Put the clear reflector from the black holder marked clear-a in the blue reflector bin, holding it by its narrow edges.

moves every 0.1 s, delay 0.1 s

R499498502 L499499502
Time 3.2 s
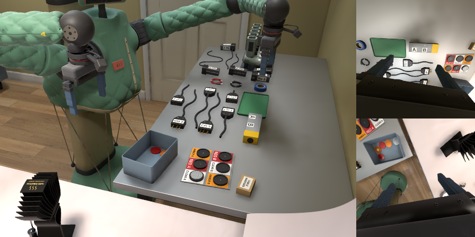C532 R435611457500600500453500412110e312566483 L583618538500600500453500412110e570581663

R504501502
R511505502500500500494
R521512502 L500498501
R531519502500500500483
R538523502e538508470
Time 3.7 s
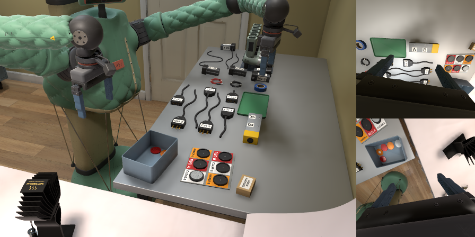C532 R444616457500600500453500412093e319566477 L583618538500600500453500412110e570581663

R539524503e539514468
R538523503499501499488e540497479
R538523503e544479489
R541523504500500499489e549475491
R543525504500500499500
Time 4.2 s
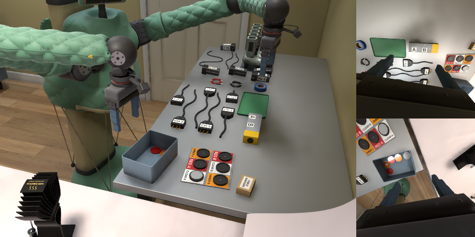C532 R466630458499600500453500412070e340562468 L583618538500600500453500412110e570581663

R543526503500501499488
R544527503
R544526503500500499489
R544527503
R542526503499501499500
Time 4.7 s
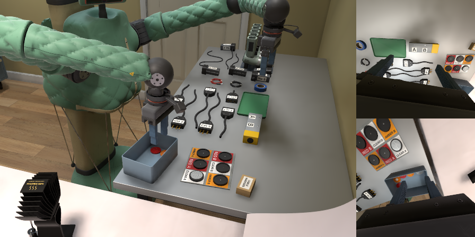C532 R487644459499600501452500412047e362555465 L583618538500600500453500412110e570581663

R541528503
R541529503
R538529503
R533528502
R523521502
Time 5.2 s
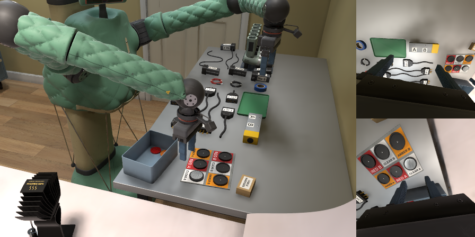C532 R509660459499600500451499413047e390553463 L583618538500600500453500412110e570581663

R513513502
R506505502
hold
hold
hold
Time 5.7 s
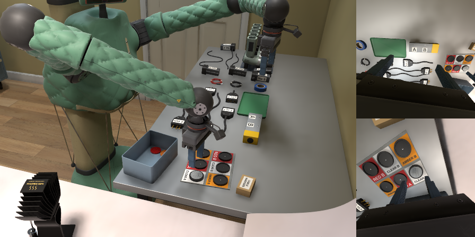C532 R514666460500600500451500413047e399555463 L583618538500600500453500412110e570581663

hold
R500498501
R499497501
R498496501
hold
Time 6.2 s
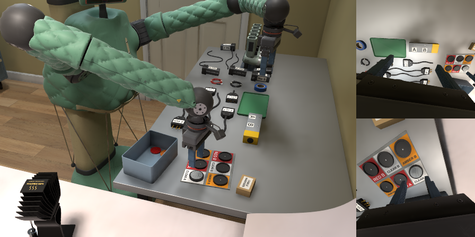C532 R514665460500600500451500413047e398555463 L583618538500600500453500412110e570581663

hold
hold
R500505501
R501512500
R502520499
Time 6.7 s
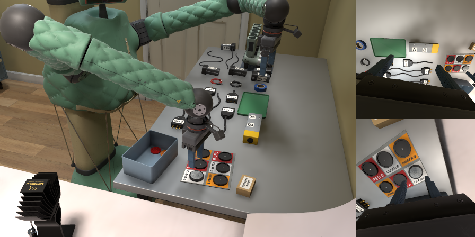C532 R514667460500600500451500413047e399555463 L583618538500600500453500412110e570581663

R503524498
R501521499
R500514501e515508497
R499508502e513505499
R499504502
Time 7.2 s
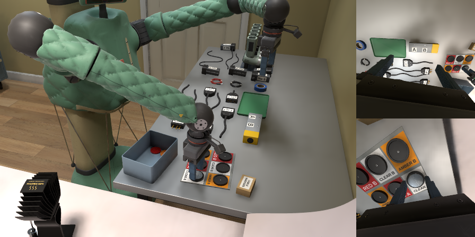C532 R515678459500600500451500413047e404559461 L583618538500600500453500412110e570581663

R500502501
hold
hold
R500499501500500500485
hold
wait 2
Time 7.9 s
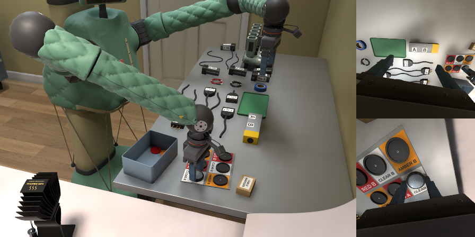C532 R515679459500600500451500413047e405559461 L583618538500600500453500412110e570581663

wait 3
R499499501500500500492
hold
hold
R499496501
R499492501
R499485501
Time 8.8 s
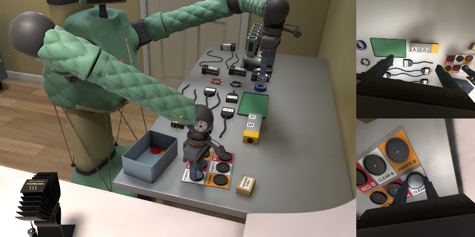C532 R515679459500600500451500413039e404559461 L583618538500600500453500412110e570581663

R498477502
R493468504
R486460507
R476459511
R469464515
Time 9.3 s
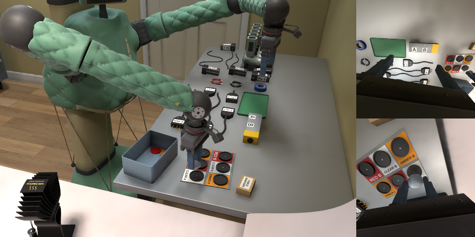C532 R512666460500600500451500413039e396555463 L583618538500600500453500412110e570581663

R463476517
R457486520e464499502
R454493521e463502502
R454497521e462506501
R456503520e466510499
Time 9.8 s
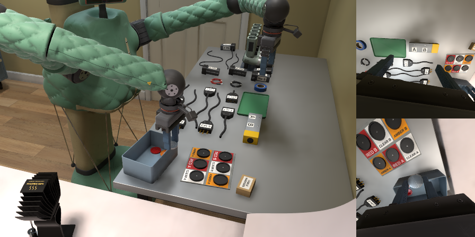C532 R489655470501600500451500413039e368554465 L583618538500600500453500412110e570581663

R459507519
R469509515
R480509510
R490505505
R497501502
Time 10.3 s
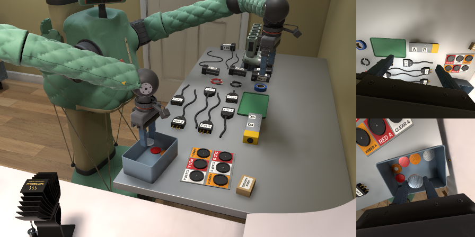C532 R473659477500600500451500413039e355558465 L583618538500600500453500412110e570581663

hold
hold
hold
R499498501
R499503502
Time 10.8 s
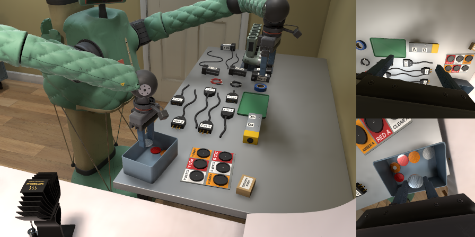C532 R473659477500600500451500413039e355558465 L583618538500600500453500412110e570581663

R498510504
R498521506
R497533508
R497536506
R498532504
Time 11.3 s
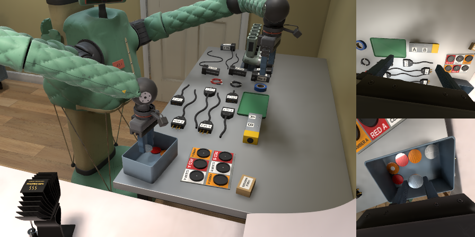C532 R472669479500600500451500413039e358560463 L583618538500600500453500412110e570581663

R499521502
R499512502
R499506502
hold
hold
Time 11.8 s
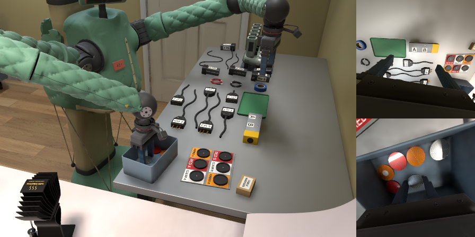C532 R471680480500600500451500413039e363563460 L583618538500600500453500412110e570581663

hold
hold
R500499501500500500511
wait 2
R499498501
R499497501
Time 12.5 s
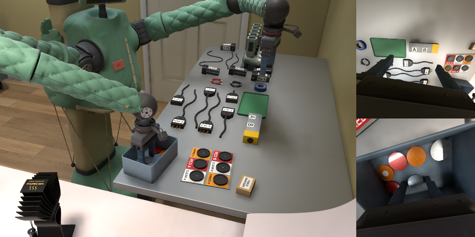C532 R472681480500600500451500413050e363564460 L583618538500600500453500412110e570581663

R499492501
R499485501
R499474501
R500465501
R500457501e492488509
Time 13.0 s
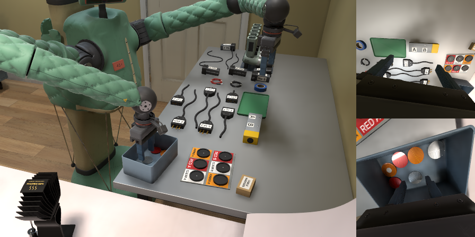C532 R471673480500600500451500413050e360562461 L583618538500600500453500412110e570581663

R499452501e491486511
R499452501
R500455501
R500466501
R499477501
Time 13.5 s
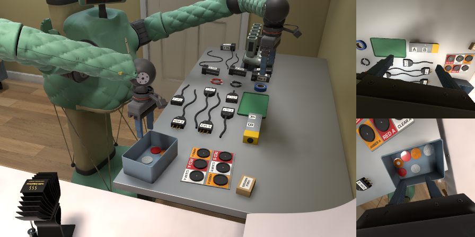C532 R472649480500600500451500413050e352556467 L583618538500600500453500412110e570581663

R499488501
hold
hold
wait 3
R500498502
hold
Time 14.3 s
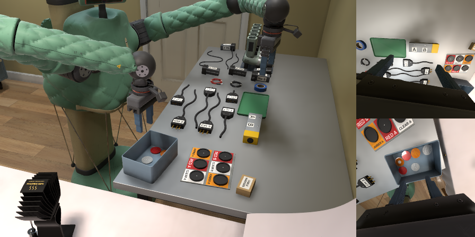C532 R471645480500600500451500413050e350555469 L583618538500600500453500412110e570581663

R500499502
hold
hold
hold
hold
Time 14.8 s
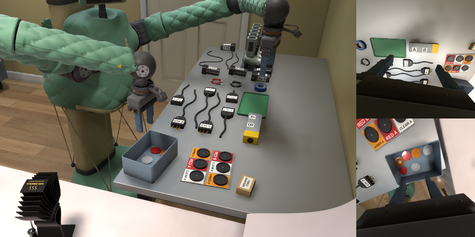C532 R472646480500600500451500413050e351555469 L583618538500600500453500412110e570582663

hold
hold
hold
hold
hold
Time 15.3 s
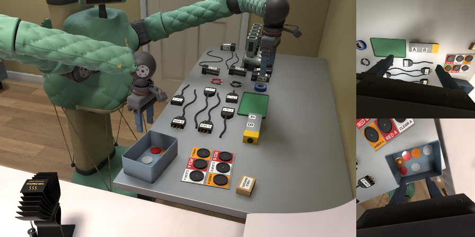C532 R472646480500600500451500413050e351555469 L583618538500600500453500412110e570582663

done
